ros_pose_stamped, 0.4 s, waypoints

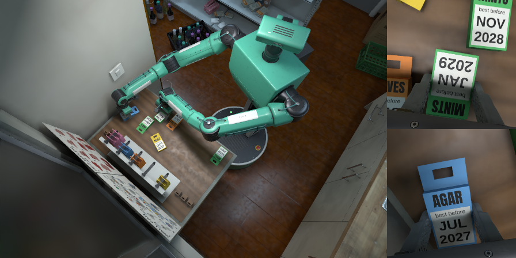R 750 -367 38, 3 2 -100, -6 100 2, 55. L 565 -235 45, 30 5 -95, 25 -97 3, 55. Base. Camera 745 407 1441, -20 -30 -93, -85 53 1
right_pose: {position: {x: 0.7496, y: -0.3670, z: 0.0379}, orientation: {x: -0.030, y: 0.999, z: 0.009, w: 0.017}}
right_gripper: {position: 0.0551}
left_pose: {position: {x: 0.5647, y: -0.2349, z: 0.0452}, orientation: {x: -0.980, y: -0.128, z: -0.152, w: 0.004}}
left_gripper: {position: 0.0551}
base: {forward: 0.0000, left: 0.0000, turn_left: 0.000}

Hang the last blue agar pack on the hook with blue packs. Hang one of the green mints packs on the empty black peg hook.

right_pose: {position: {x: 0.7496, y: -0.3485, z: 0.0708}, orientation: {x: -0.240, y: 0.964, z: 0.011, w: 0.114}}
right_gripper: {position: 0.0521}
left_pose: {position: {x: 0.5776, y: -0.2023, z: 0.0837}, orientation: {x: -0.914, y: -0.339, z: -0.220, w: -0.028}}
left_gripper: {position: 0.0526}
